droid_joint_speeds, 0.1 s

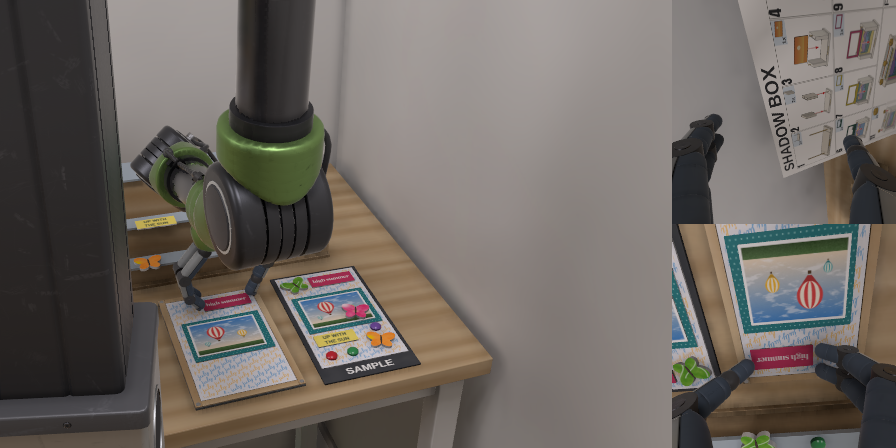R joints -19 -4 82 -40 -84 -79, 419 -179 15, 0 0 -100, -24 97 0, 62, tips 0 -40 139, 12 40 141, -12 40 140. L joints 17 6 114 -13 -113 -19, 553 395 285, 67 23 -71, -74 9 -66, 126, tips 0 75 145, 12 -74 147, -12 -74 147. Torso joints 788. Camera -584 -170 740, 85 -14 -51, -13 -99 5

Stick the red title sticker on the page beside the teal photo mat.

[-0.13, -0.02, 0.08, 0.21, -0.09, 0.05, 0.50, 0.000, 0.000, 0.000, 0.000, 0.000, 0.000, 0.000, 0.000, 0.000, 0.00, 0.00, 0.00, 0.00, 0.00, 0.00, 0.00, 0.000, 0.000, 0.000, 0.000, 0.000, 0.000, 0.000, 0.000, 0.000, 0.000]
